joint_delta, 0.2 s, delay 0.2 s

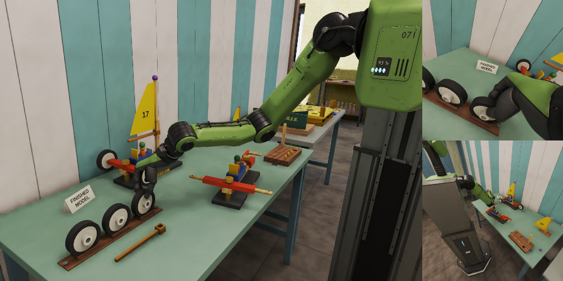R joints 9 31 86 -72 74, 517 -451 77, 19 7 -98, 35 -94 0, 7, tips 15 36 124, 24 58 126, 7 58 125, -10 40 59. Torso joints 741. Base. Camera 811 265 493, -57 -76 -31, -80 59 3

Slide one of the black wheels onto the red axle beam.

R518503521445476493t502519493i498489496m499490495r500502497 B500500500
